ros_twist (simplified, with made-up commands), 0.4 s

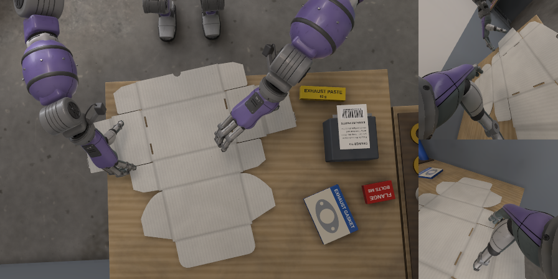R 643 -144 860, -23 38 -89, 97 18 -18, 96, tips 15 -12 123, 21 106 124, 4 106 125, -13 107 122. L 610 169 915, 34 8 -94, -47 88 -10, 96, tips 15 36 106, 21 -129 107, 4 -130 108, -13 -131 104. Base. Camera 759 74 2057, -10 0 -99, 4 100 -1

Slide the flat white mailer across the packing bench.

right_twist: {linear: {x: 0.000, y: 0.000, z: 0.000}, angular: {x: 0.00, y: 0.00, z: 0.00}}
right_gripper: {position: 0.096}
right_thumb: {thumb_x: 0.000, thumb_y: 0.000, thumb_z: 0.000}
right_index: {index_x: 0.000, index_y: 0.000, index_z: 0.000}
right_middle: {middle_x: 0.000, middle_y: 0.000, middle_z: 0.000}
right_ring: {ring_x: 0.000, ring_y: 0.000, ring_z: 0.000}
left_twist: {linear: {x: 0.044, y: 0.000, z: -0.044}, angular: {x: 0.19, y: -0.58, z: -0.35}}
left_gripper: {position: 0.096}
left_thumb: {thumb_x: 0.000, thumb_y: 0.000, thumb_z: 0.000}
left_index: {index_x: 0.000, index_y: 0.000, index_z: 0.000}
left_middle: {middle_x: 0.000, middle_y: 0.000, middle_z: 0.000}
left_ring: {ring_x: 0.000, ring_y: 0.000, ring_z: 0.000}
cmd_vel: {linear: {x: 0.000, y: 0.000}, angular: {z: 0.000}}
